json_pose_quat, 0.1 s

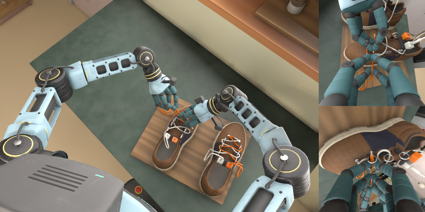R 448 -8 113, -39 58 -71, -85 8 53, 0, tips 18 -6 131, 19 10 131, -19 4 133, -19 -7 132. L 468 59 129, -28 -61 -74, -96 13 26, 0, tips 18 4 133, 19 -8 133, -19 -5 133, -19 7 132. Base. Camera 149 -127 1025, 31 23 -92, 48 -88 -6
{"right": {"position": [0.448, -0.008, 0.113], "rotation": [0.025, -0.561, 0.736, 0.378], "gripper": 0.000, "thumb": [0.018, -0.006, 0.131], "index": [0.019, 0.010, 0.131], "middle": [-0.019, 0.004, 0.133], "ring": [-0.019, -0.007, 0.132]}, "left": {"position": [0.468, 0.059, 0.129], "rotation": [0.338, 0.645, -0.672, 0.132], "gripper": 0.000, "thumb": [0.018, 0.004, 0.133], "index": [0.019, -0.008, 0.133], "middle": [-0.019, -0.005, 0.133], "ring": [-0.019, 0.007, 0.132]}, "base": [0.000, 0.000, 0.000]}

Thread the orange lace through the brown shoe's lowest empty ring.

{"right": {"position": [0.448, -0.009, 0.112], "rotation": [0.024, -0.561, 0.736, 0.377], "thumb": [0.018, -0.001, 0.128], "index": [0.019, 0.000, 0.127], "middle": [-0.019, -0.010, 0.126], "ring": [-0.019, 0.007, 0.126]}, "left": {"thumb": [0.018, -0.002, 0.130], "index": [0.019, 0.001, 0.129], "middle": [-0.019, 0.002, 0.129], "ring": [-0.019, -0.001, 0.129]}}
